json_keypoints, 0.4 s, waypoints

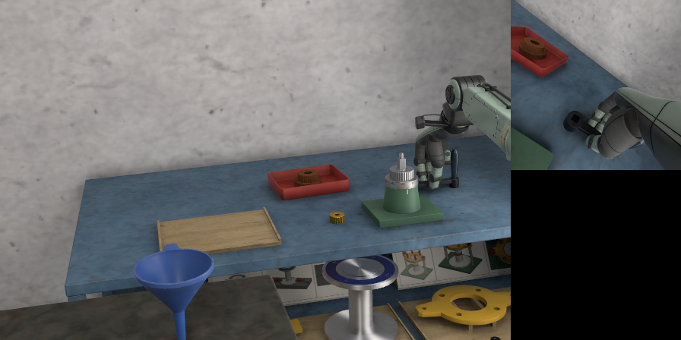R 643 61 23, 0 2 -100, 100 6 0, 12, tips 19 40 148, 31 72 150, 8 71 150, -13 49 77. Camera -846 583 584, 95 -7 -32, -10 -99 -6
{"arm": {"points": [643.8, 58.2, 142.8, 627.4, 59.7, 22.9, 659.6, 61.7, 22.8], "thumb": [19.4, 40.1, 148.5], "index": [30.6, 71.6, 149.8], "middle": [8.0, 71.4, 149.7], "ring": [-13.4, 48.5, 77.2]}}

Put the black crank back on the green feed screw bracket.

{"arm": {"points": [643.5, 58.0, 154.8, 633.1, 59.9, 34.8, 653.5, 61.2, 34.8], "thumb": [22.5, 67.2, 138.7], "index": [28.8, 57.9, 145.0], "middle": [7.4, 59.5, 144.1], "ring": [-13.4, 48.5, 73.1]}}
